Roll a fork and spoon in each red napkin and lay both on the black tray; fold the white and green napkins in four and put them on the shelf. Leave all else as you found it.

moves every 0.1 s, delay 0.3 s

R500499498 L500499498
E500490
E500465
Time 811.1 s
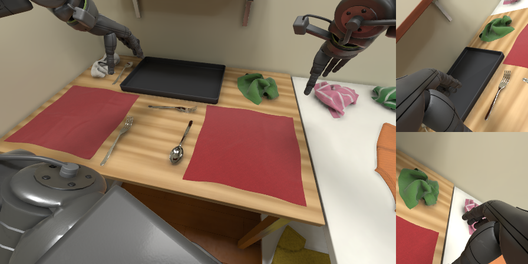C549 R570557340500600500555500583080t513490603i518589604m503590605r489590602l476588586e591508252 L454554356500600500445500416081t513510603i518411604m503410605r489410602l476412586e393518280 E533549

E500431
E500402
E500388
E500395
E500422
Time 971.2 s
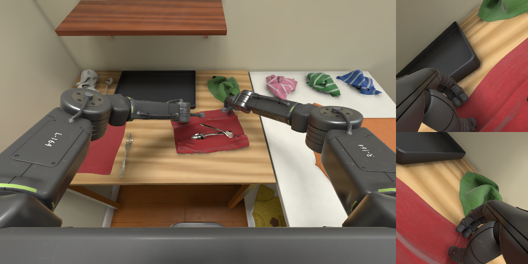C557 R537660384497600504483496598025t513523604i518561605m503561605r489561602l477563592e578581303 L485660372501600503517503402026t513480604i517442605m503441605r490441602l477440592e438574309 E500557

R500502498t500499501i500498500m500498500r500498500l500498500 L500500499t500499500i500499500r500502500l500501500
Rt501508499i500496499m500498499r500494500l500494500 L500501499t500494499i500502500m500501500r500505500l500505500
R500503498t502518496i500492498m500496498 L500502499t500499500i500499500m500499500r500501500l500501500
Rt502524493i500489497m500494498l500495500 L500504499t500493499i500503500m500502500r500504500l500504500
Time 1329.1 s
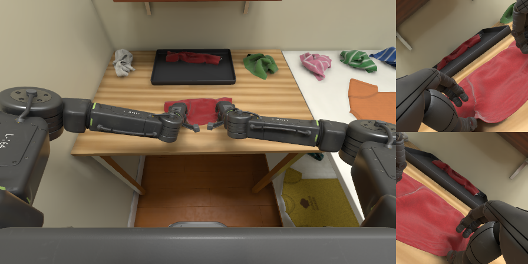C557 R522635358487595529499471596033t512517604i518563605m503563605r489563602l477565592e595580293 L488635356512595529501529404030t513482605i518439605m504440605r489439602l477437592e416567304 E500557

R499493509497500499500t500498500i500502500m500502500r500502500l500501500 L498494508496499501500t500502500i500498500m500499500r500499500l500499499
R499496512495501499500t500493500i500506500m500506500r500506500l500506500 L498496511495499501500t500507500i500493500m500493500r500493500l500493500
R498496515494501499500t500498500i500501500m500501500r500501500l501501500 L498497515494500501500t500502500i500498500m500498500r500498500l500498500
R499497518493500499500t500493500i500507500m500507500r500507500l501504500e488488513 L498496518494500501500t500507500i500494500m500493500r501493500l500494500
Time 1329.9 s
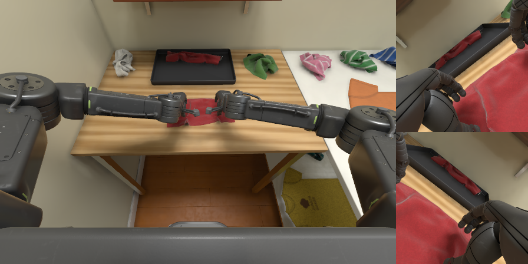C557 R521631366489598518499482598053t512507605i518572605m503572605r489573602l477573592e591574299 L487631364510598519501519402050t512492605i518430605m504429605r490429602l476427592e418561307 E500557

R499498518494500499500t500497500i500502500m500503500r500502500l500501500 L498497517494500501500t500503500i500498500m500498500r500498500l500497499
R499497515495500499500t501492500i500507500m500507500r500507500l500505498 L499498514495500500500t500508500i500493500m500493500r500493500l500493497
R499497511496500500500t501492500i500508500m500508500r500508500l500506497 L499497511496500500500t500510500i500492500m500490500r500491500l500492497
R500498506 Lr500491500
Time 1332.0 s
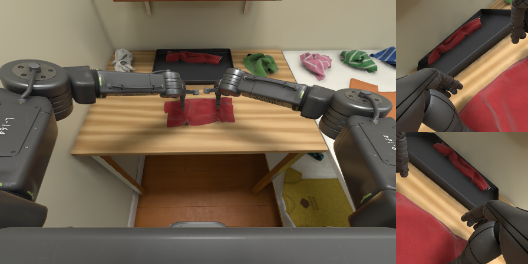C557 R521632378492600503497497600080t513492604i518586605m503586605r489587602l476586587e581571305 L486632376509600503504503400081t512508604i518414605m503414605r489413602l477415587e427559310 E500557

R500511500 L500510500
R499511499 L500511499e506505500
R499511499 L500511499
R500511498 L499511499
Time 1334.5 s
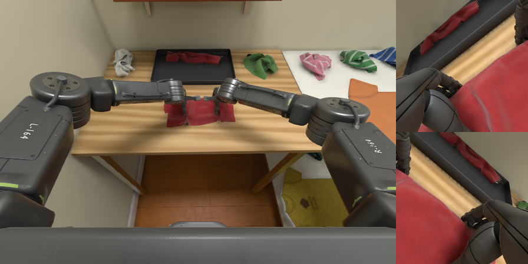C557 R521643379492600501496499600080t513493604i518586605m503587605r489587602l477585587e577576305 L486643378508600501507500400081t512507604i517414605m503413605r490414602l477414587e431565310 E500557

Rt501528500i499490501m500491500 Lt500501500i500502500m500505501r500499500l500499500
Rt501522499i500492501 Lt500498500i500501500m500503500r500503500l500502501
Rt501514497i500494500m500496500r500498500l500498501 Lt500486501i500506501m500505500
Rt501519492i500482496m500482498r500494500l500495502 Lt501477501i500510502m500507501
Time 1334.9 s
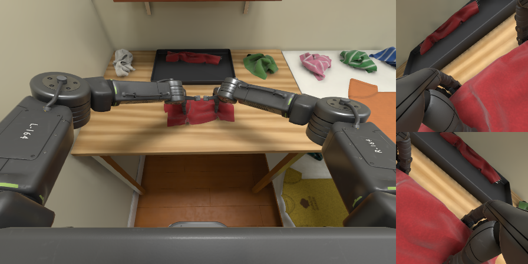C557 R521643379492600500496499600057t513509607i517577608m504581606r489581602l477582589e577576305 L486643378508600501507500400074t512502605i517417606m503414605r490416602l476417588e431565310 E500557

R500501499t500512494i500487497m500484498r500491500l500492503 L499501498500501500500t501474498i500513501m500509501r500502500l500502501
Rt500501498i500494498m500491499r500495500l500495502 L499501498t501477497i500511500m500508500r500502500
Rt499491501i501499499m500498500r500491500l500491501 Lt501484496i500508499m500507500r500504500l500503501
Rt499479503i501508500m500506501r500496500l500499500 L500500498t501491496i500511497m500515499r500509500l500508502
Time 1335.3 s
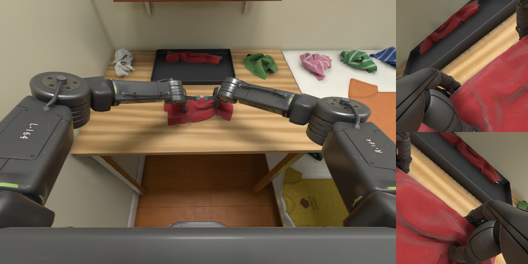C557 R521643379492600500496499600019t514531602i517562606m503565604r489576602l477577591e577576305 L486643377509600500507500400050t513486606i517427607m503420605r490421602l477420590e431565310 E500557

R500499498t499487502i500502500m500501501r500492500l500493500 Lt500498498i500508498r500511500l500508501
Rt499487501i500507500m500507501r500501500l500501500 Lt499505501i500503499m500509500r500507500l500504501
R500499498t500495500i500502500m500504501r500499500l500498500 Lt499511502i500498500r500504500l500503500
Rt500495500i500503500m500506501r500502500l500502499 Lt499518503i500492501m500497501r500499500l501500500
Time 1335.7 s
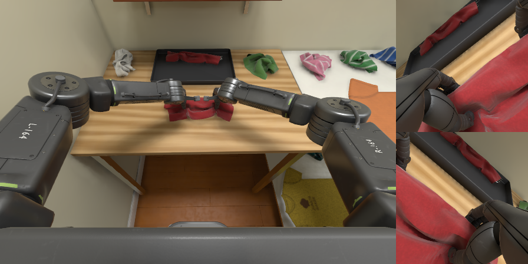C557 R521643379492600500496499600036t513516604i518565605m503565604r489568602l477571592e577576304 L485643377508600501506500400022t514470602i517439605m503432605r490429602l477428592e431565310 E500557

R500500498t500502500i500499500m500502501r500497500l500499499 L499500498t499511501i500497500m500501500r500503500l500502500
Rt500510500i500496500m500498500r500494500l500494500 Lt500507500i500498500m500500501r500502500l500502500
Rt501519497i500491499m500494499 Lt500499500i500504500m500502501l500502500
R500501498t502526494i500487498m500492499 L500500498499501500500t500494499i500502500m500501500r500506500l500506500
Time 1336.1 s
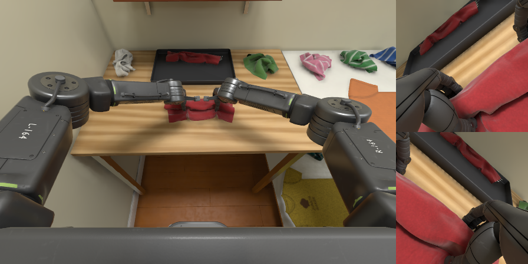C557 R521643378492600500496499600044t513511604i518568605m503568605r489568602l477570592e578576304 L486643377508600501506500400037t513484604i517434605m503434605r490432602l477430592e431565310 E500557

Rt502523492i500486497m500490498r500496500l500496500 Lt501483497i500507499m500503499l500506500
Rt502517494i500489498m500491499r500494500l500494500 Lt502474493i500512497m500507498r500505500l500506500
R500500498t501509497i500491498m500493499r500493500l500493500 Lt502476492i500513497m500508498r500503500
Rt500502500i499494499m500496500 L500500498t501484495i500511498m500507499r500504500l500504500
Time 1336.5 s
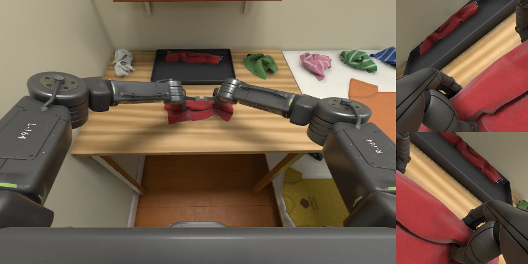C557 R521643378492600500496499600011t514535600i518556604m503561604r489562602l476563592e578576304 L485643377508600500505500400032t513480604i517437605m504435605r490438602l477436592e430565310 E500557

Rt500502500i499493499m500496500r500495500l501496500 L500500498t501490497i500509499m500506500r500505500l500505500
R500500498t500504499i499492498l501497500 Lt500495499i500506499m500502500l500506500
Rt501507498i500491498m500495499r500497500l500497500 Lt500498501i500504500m500501501r500506499l500506500
Rt501510496i500490497m500494498r500497500 Lt499502501i500501500l500506500
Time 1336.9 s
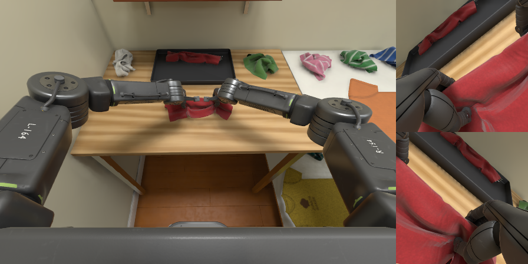C557 R521643378492600500496499600006t514536600i517555604m503556604r489555603l477556592e578576304 L485643376508600500505499400009t514466601i517445604m504444603r490441603l477439592e430565310 E500557

R500501498t501512495i500490497l500498500 L500501498i500501500r500505499
Rt501513495i500489497 Lt500498500i500502500m500501501r500505500l500504499
R500500498500501500500t502514494m501493499 Lt500496499m500501500r500503500
Ri499488496m501493498r500499499l500499500 Lt500494499i500503500m500502500
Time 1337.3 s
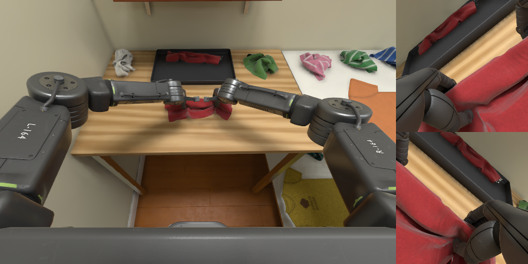C557 R521643378492600500496499600006t514536601i518554604m503555604r489552603l477554592e578576304 L485643376508600500505499400012t513470603i517446604m504444604r490445602l476444592e430565310 E500557

Rt502514494i499487496m501492498r500498499l500498500 L499500499500500500500t500491498r500502500l501503500
R500501499t501514493m500491497 L499500499t501490497i500503499m500502500
Lt501488496i500504499m500503500r500503500l501502500
R500501498t501515493i499486495 L499501499t501487495i500505498l501503499
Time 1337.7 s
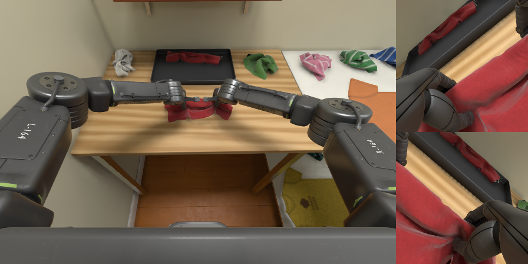C557 R521643378492600501497499600005t514537601i518554605m504556605r489551602l477552592e578576304 L485643376508600500505499400012t513472604i517448605m504445604r490448602l476445592e430565310 E500557

Lt501486495i500506498m500502499
Rr500499500l500499500 Lt501485495m500502499l501503499
L499500499t501484494i500507498m500502499l501502500
Lt501483493m500502499
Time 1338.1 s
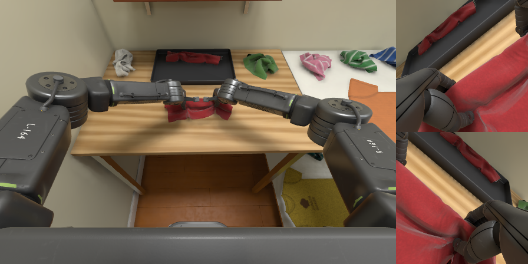C557 R521643378492600501497499600005t514536601i518553605m503556605r489550602l477551592e578576304 L485643376509600500504499400010t514471604i518449604m504448604r489448603l476445592e430565310 E500557

R501500499 Lt501482493i499508498r500504499
L500501499t501481492i499509497m500503499r500506498
R501501499 Lt501482493i500508497
Rt502516492m501491497 L499501499500500500500t500488496i500505498m500501500r501505498
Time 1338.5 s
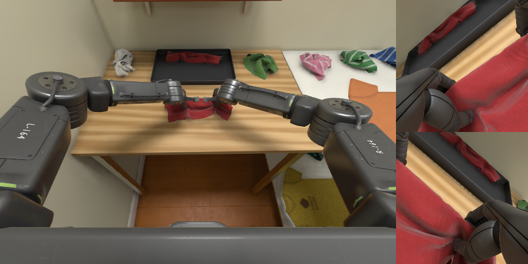C557 R521643378492600501497499600005t514536601i518553605m503556605r489549602l477550592e578576304 L485643376508600500504499400008t514470603i518449604m504449604r489447603l477444592e430565310 E500557

Lt500493499i500502500m500499501r501504499
Lt499495499i500501500r501503499
hold
Lt499493498i500503499
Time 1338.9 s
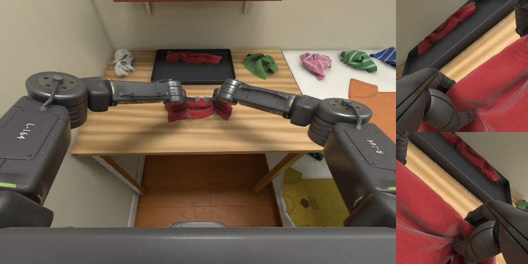C557 R521643378492600501497499600005t514536601i518553605m503555605r489549602l477550592e578576304 L486643376509600500504499400008t514470604i517449604m503450604r489448603l477444592e430565310 E500557

R500500499 Lt500492497m500501500r500502499
R500499499 L499500499t500490497i500504499
R500498499 L499498500t500489497
R500496499r501499500 L499497500t499493498i500503500r500501499
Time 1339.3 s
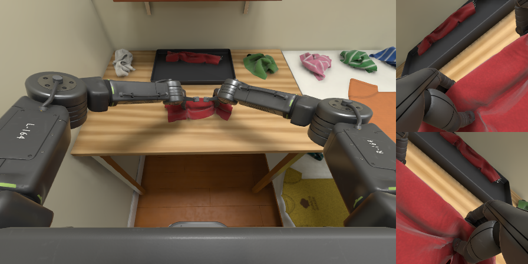C557 R521643378492600501497499600005t514536601i518553605m504555605r489549602l477550592e578576304 L485643376509600500504499400010t514471604i517449605m503449604r490449602l477445592e430565310 E500557

R500494499 L499495500
R500492499 L499493499t499492498i500503499
R500490499m500491497 L500490499t500491497i500504499m500501500
R500489499 L500489499t500490497i500505499
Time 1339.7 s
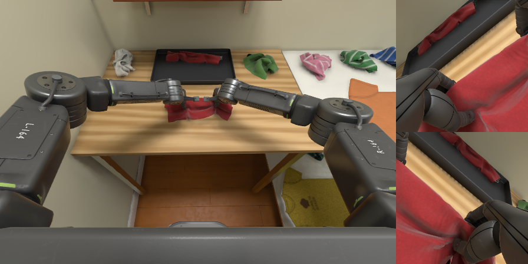C557 R521643377492600500497499600005t514536602i518553605m504555605r489549602l477550592e578576304 L485643376509600499504499400009t514471604i518449605m503449604r490449602l477445592e430564310 E500557

R500488500i499486495 L500488500t500489496i500505498
R500487500t502517492 L500487500t500488496i500505498m500502499
R500486501 L500486501t500487495i499506498
R500484501499500501500m500491497l500499500 L500484501t500486495
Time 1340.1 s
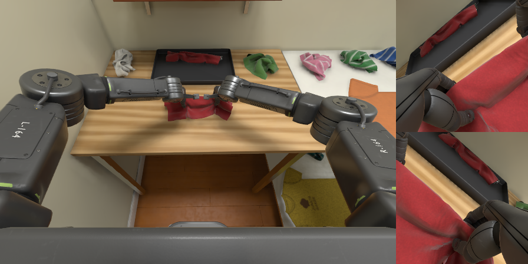C557 R521640378492600500497499600005t514536602i518553605m504555605r490548602l477550592e579575304 L485640376509600499504499400007t514470604i518450605m503450604r490449602l477445592e429563310 E500557

R500483500498500501500r500499500 L500483501t500485495i499507498
R500481500498500500500m500490497 L499482501499500500500t501484493i500508497m500502499
R500480501497500500500i499485495 L499481502
R500480501497501500500t501518491m500490496 L499480502498500500500t500489496i500506498m500501500e500487501
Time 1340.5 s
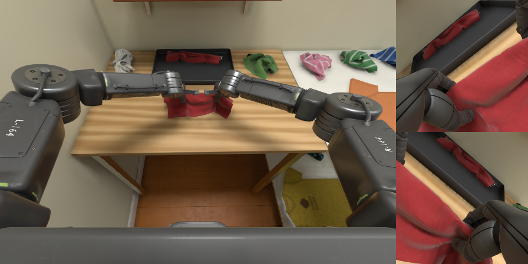C557 R521634378491600500497500600005t514536602i518553605m504555606r490548602l477549592e580572305 L485634377509600499504499400005t514468604i517450605m503451604r490449602l477445592e428560310 E500557

R500481501497501500500 L500481501498500500500t499495498i500503499m500500501r499500500e502489502
R500484500497500500500r500499500l500499500 L500483501498500500500e503489502
R500487500497500500500m501490496 L500487500498500500500t499494498
R500492500t502517492 Lt500493498i500503499r501500500
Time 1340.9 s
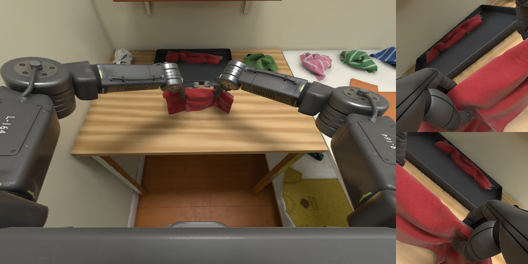C557 R521628379491600497497503600005t514536602i518552605m503555606r490547602l477549592e580570305 L485629378509600498503497400005t514468604i517450605m503451604r490448602l477444592e427557310 E500557

L500496499t500491497i500504499m500501499r501501500
R500498499 Lt501490497
Ri499486495m500492497r500498500 Lt501489496i500505498
Lt501488496i500506498
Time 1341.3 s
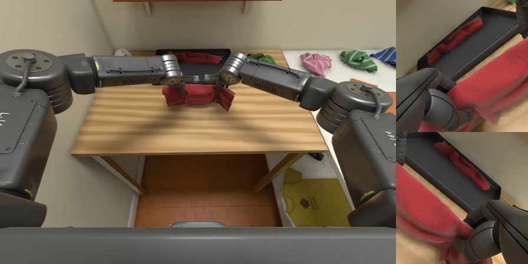C557 R521625379491599494497506600002t514537602i518551605m504552605r490547602l477548592e580567306 L485625378509600496503495400004t513468603i517451605m503451605r489448602l477445592e427554310 E500557

Rl500499500 Lt501487495i500507497m500502499
Rt502518491i499485494 Lt501486494
Lt501485494i500508497r500502499
Lt501484493i499509497m500503499
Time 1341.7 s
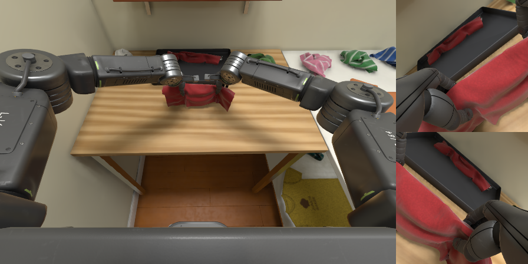C557 R521625379491599494497506600002t514537602i518551605m503552605r490547603l477548592e580567306 L485625378509600496503495400004t514467604i518451605m503451604r490448602l477445592e427553310 E500557

Lt501483493
Lt501482492i499511496l500502499
Rm500492497 Lt501481492i500511496
Lt502480491i500512496m500504499
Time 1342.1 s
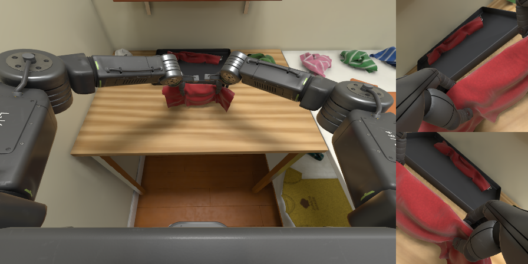C557 R521625379491599494497506600001t514537602i519551605m503552605r490547603l477547592e580567306 L485625378509600496503495400003t514466603i517450605m503451604r490449601l477446592e427553310 E500557

Lt502479490i500513495
Rm501492497 Lt502478489i500514495m501505498
Rr500499500 Lt502477489
hold
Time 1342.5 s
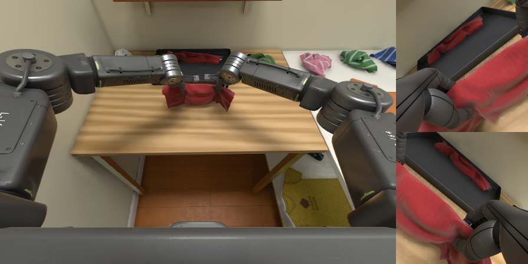C557 R521625379491599494497506600001t514537602i519551605m503551605r490546603l477547592e580567306 L485625378509600496503495400003t514466604i517450605m503451604r490449601l477447591e427553310 E500557

Lm500505498
Lt502477488i499515494m500506498
hold
hold
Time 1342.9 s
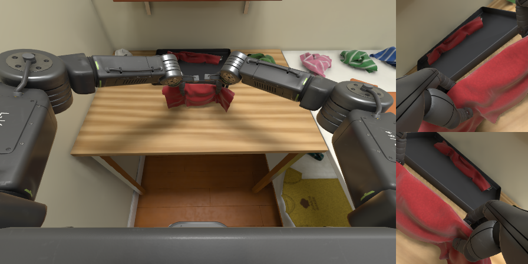C557 R521625379491599494497506600001t514537602i519551605m503551606r490546603l477547592e580567306 L485625378509600496503495400003t514466604i517450605m504451604r490449601l477447591e427553310 E500557

hold
Lr500501500
hold
Rr500499499
Lr500502500
hold
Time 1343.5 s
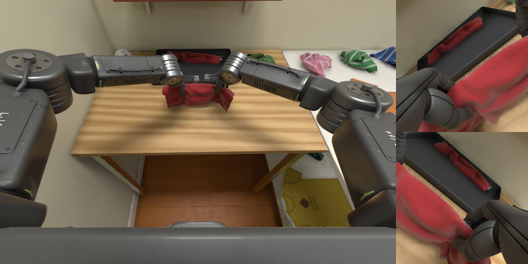C557 R521625379491599494497506600001t514537602i519551605m503551606r490546603l477547592e580567306 L485625378509600496503495400003t514466604i516450605m504452604r490449601l477447591e427553310 E500557

hold
Lr500502499
hold
hold
hold
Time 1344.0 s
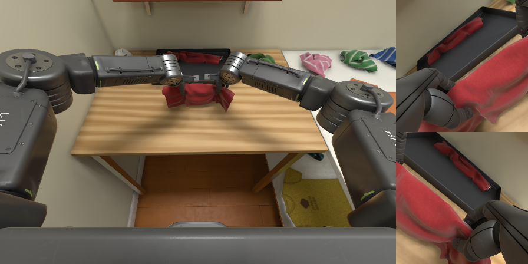C557 R521625379491599494497506600001t514537602i519551605m503551606r490546602l477547592e580567306 L485625378509600496503495400003t514466604i516450605m504452604r490450602l477447591e427553310 E500557

hold
hold
hold
hold
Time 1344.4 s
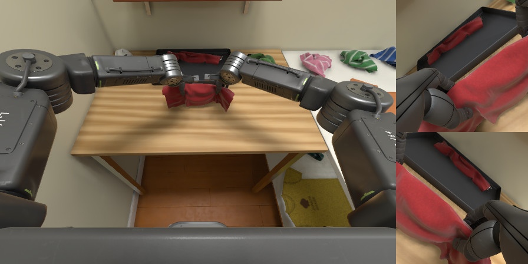C557 R521625379491599494497506600001t514537602i519551605m503551606r490546602l477547592e580567306 L485625378509600496503495400002t514466604i516450605m504452604r490450601l477447591e427553310 E500557

hold
hold
hold
hold
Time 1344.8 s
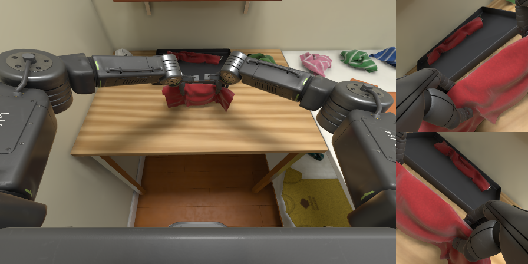C557 R521625379491599494497506600001t514537602i519551605m503551606r490546602l477547592e580567306 L485625378509600496503495400002t514466604i516450605m504452604r490450601l477447591e427553310 E500557

hold
hold
hold
hold
hold
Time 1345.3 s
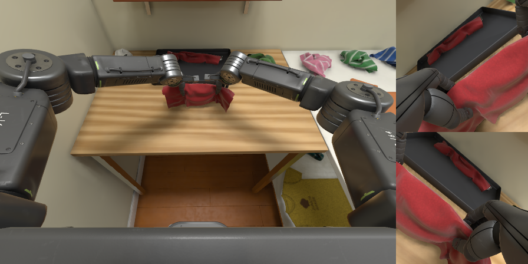C557 R521625379491599494497506600001t514537602i519551605m503551606r490546602l477547592e580567306 L485625378509600495503495400002t514466604i516451605m504452604r490450601l477447591e427553310 E500557

hold
hold
hold
hold
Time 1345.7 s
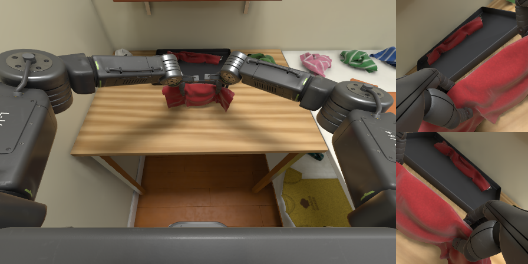C557 R521625379491599494497506600001t514537602i519551605m503551606r490546602l477547592e580567306 L485625378509600495503495400002t514466604i516451605m504452604r490450601l477447591e427553310 E500557

hold
Rl500499500 L499498499
R499496499502500500500 L499496500502499500500
R498492500504500500500 L498492501503500500500
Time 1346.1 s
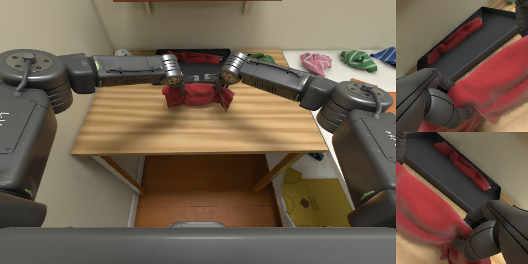C557 R521625379491599494497506600001t514537602i519551605m503551606r490546602l477547592e580567306 L485625378509600495503495400002t514466604i516451605m504452604r490450601l477447591e427553310 E500557

R497488501506501500500 L497489502505500500500
R497486502507501500500e501494501 L496486503506501499500
R496485502508501500500 L496484504508500500500
R496484503508501500500 L495483505508501500500
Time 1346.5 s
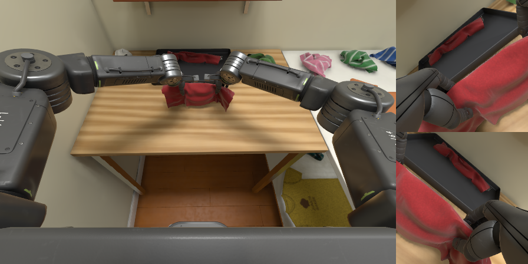C557 R520624379491599495497504600001t514537602i519551605m503551606r490546602l476546592e580567306 L485624378509600497503497400002t514466604i516451605m504452604r490450601l477447591e427553310 E500557

R495484503508501500500 L495483504508500500500
R496485503508500500500 L496484504507501500500
R497487502507500499500 L497487503506500500500
R498489501506500500500 L497489502505500500500
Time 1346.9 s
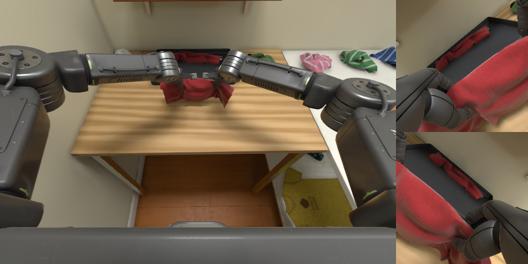C557 R519618381491599506498494600001t514537602i519551605m503551606r490546602l476546592e581565306 L483618381509599506502506400002t514466604i516451605m504452604r490450601l477447591e423551309 E500557

hold
R499497499 L499496500
L500498499501500500500
hold
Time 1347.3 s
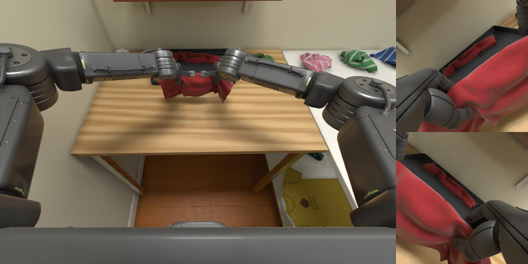C557 R518614383491599514499486599001t514537602i519551605m503551606r489546602l476546592e582564306 L482614382509599513502513401002t514466604i516451605m504452604r490450601l477447591e421550309 E500557

L500499499
hold
hold
hold
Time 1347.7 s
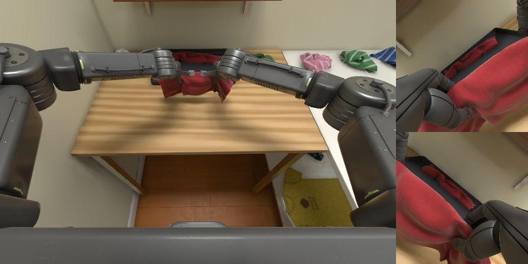C557 R518614383491599514499486599001t514537602i519551605m503551606r489546602l476546592e582564306 L482614382509599514501514401002t514466604i516451605m504452604r490450601l477447591e421550308 E500557

B504500500
B512500500
B522501500
B530502501
B538502501
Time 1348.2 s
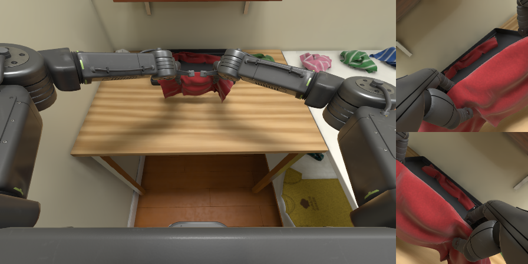C557 R518613383491598515499485599001t514537602i519551605m503551606r490546602l476546592e582565308 L482613383509599515501514401002t514466604i516451605m504452604r490450601l477447591e421550310 E500557

L499500500 B544502501
B548502501
B550502501
B551502501
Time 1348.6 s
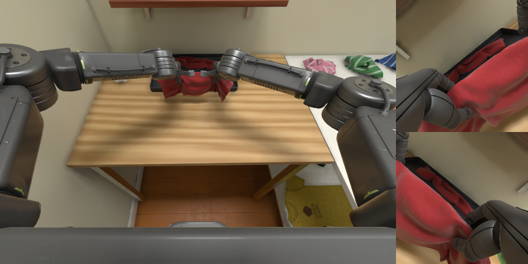C557 R518614383491599514499486599001t514537602i519551605m503551606r490546602l476546592e582565307 L482614383509599514501514401002t514466604i516451605m504452604r490450601l477447591e422550309 E500557

B550502501
B547502501
B542502501
B536501501
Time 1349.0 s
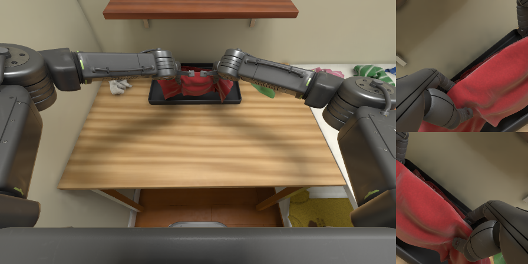C557 R518614383491599514499486599001t514537602i519551605m503551606r489546602l476546592e582564306 L482614382508599514501514401002t514466604i516451605m504452604r490450601l477447591e421550308 E500557

B528501501
B519501500
B509501500
hold
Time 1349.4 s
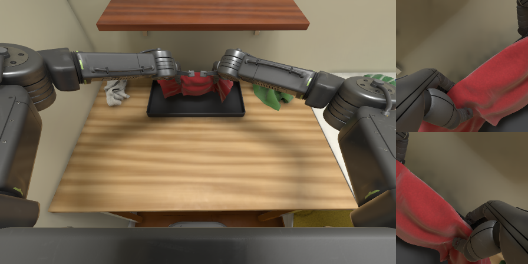C557 R518614382491599514499486599001t514537602i519551605m503551606r489546602l476546592e582564305 L482614382509599514501514401002t514466604i516451605m504452604r490450601l477447591e421550307 E500557

hold
hold
hold
hold
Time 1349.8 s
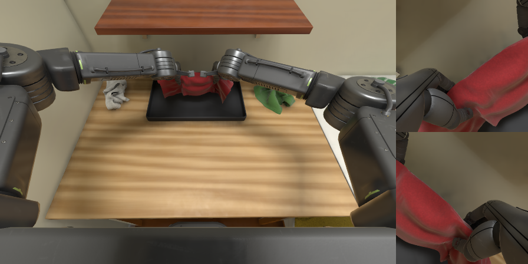C557 R518614382491599514499486599001t514537602i519551605m503551606r489546602l476546592e582564306 L482614382509599514501514401002t514466604i516451605m504452604r490450601l477447591e421550308 E500557

hold
Lt502476488
hold
hold
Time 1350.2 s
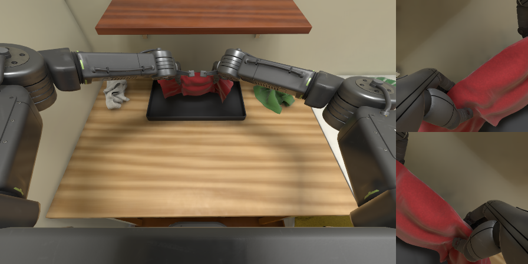C557 R518614383491599514499486599001t514537602i519551605m503551606r489546602l476546592e582564306 L482614382508599514501514401002t514466604i516451605m504452604r490450601l477447591e421550308 E500557

hold
hold
R500499499
hold
